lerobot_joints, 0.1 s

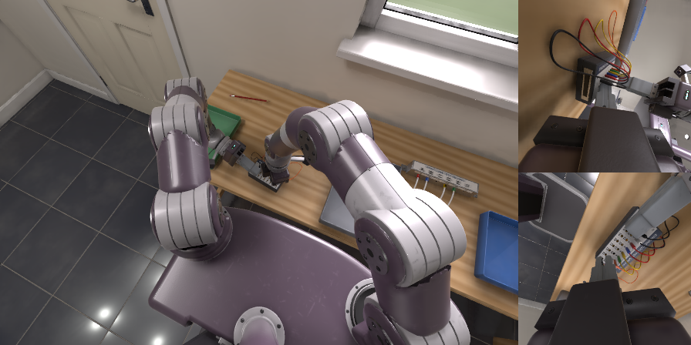R joints -49 44 37 76 -1 24 -80, 333 125 66, 0 0 -100, 77 64 0, 5. L joints 35 79 26 63 -136 -80 101, 347 203 43, -15 -94 -31, -1 -31 95, 0. Torso joints 790. Camera -4 27 844, 39 18 -90, 42 -91 0
{"right_j1.pos": -49.1, "right_j2.pos": 43.5, "right_j3.pos": 36.5, "right_j4.pos": 75.7, "right_j5.pos": -0.5, "right_j6.pos": 24.1, "right_j7.pos": -80.2, "right_grip.pos": 5, "left_j1.pos": 34.7, "left_j2.pos": 78.6, "left_j3.pos": 26.2, "left_j4.pos": 63.2, "left_j5.pos": -136.1, "left_j6.pos": -80.3, "left_j7.pos": 100.9, "left_grip.pos": 0, "t1.pos": 790.0}

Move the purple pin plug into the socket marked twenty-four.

{"right_j1.pos": -49.2, "right_j2.pos": 43.9, "right_j3.pos": 36.3, "right_j4.pos": 75.3, "right_j5.pos": 0.4, "right_j6.pos": 24.2, "right_j7.pos": -56.0, "right_grip.pos": 0, "left_j1.pos": 34.3, "left_j2.pos": 78.6, "left_j3.pos": 26.5, "left_j4.pos": 63.4, "left_j5.pos": -136.4, "left_j6.pos": -78.5, "left_j7.pos": 101.5, "left_grip.pos": 0, "t1.pos": 789.1}
